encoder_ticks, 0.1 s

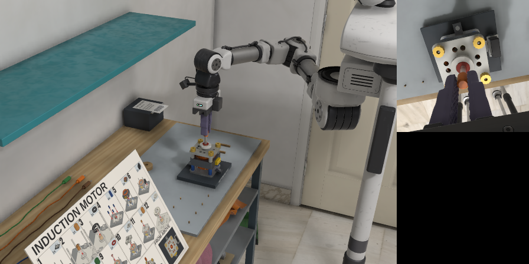R joints 62 96 -79 126 102 -95 65, 621 10 987, 0 1 -100, -1 -100 -1, 13. Torso joints 644. Base. Camera 102 1380 1733, 33 -83 -46, -93 -38 2
2756,3145,1149,3477,3208,971,2789,13,644,0,0,2048

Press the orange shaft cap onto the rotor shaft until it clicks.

2756,3136,1132,3480,3192,978,2789,0,643,0,0,2048
